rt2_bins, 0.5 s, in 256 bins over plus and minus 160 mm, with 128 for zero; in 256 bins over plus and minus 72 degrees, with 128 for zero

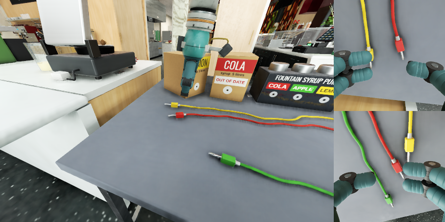R 299 -704 823, -8 -9 -99, 78 -63 0, 31, tips 0 -25 130, 12 24 130, -12 24 130. L 506 -53 828, 3 11 -99, -98 22 0, 40, tips 0 29 129, 12 -28 130, -12 -28 130. Base. Head 0 32. Camera 189 0 958, 85 0 -53, 0 -100 0

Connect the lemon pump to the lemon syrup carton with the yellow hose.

0 145 129 125 128 128 128 192 128 128 128 128 128 128 128 128 128 142 131 124 128 128 128 173 128 128 128 128 128 128 128 128 128 128 128 128 128 128
